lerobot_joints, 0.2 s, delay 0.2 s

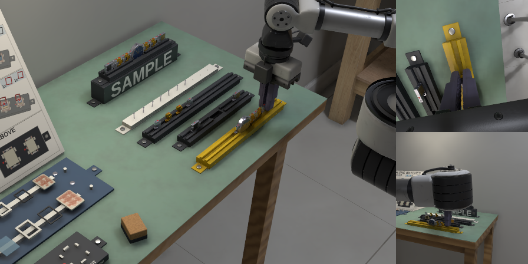R joints 106 93 -83 126 96 -94 -56, 525 -264 857, 0 -1 -100, -97 24 0, 5. Torso joints 547. Camera 227 855 1688, 29 -72 -63, -90 -42 7
{"j1.pos": 105.6, "j2.pos": 93.0, "j3.pos": -82.9, "j4.pos": 125.7, "j5.pos": 96.1, "j6.pos": -94.2, "j7.pos": -55.8, "grip.pos": 5, "t1.pos": 547.2}

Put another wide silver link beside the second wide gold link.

{"j1.pos": 104.9, "j2.pos": 92.9, "j3.pos": -82.7, "j4.pos": 126.6, "j5.pos": 96.3, "j6.pos": -94.2, "j7.pos": -54.3, "grip.pos": 0, "t1.pos": 547.1}
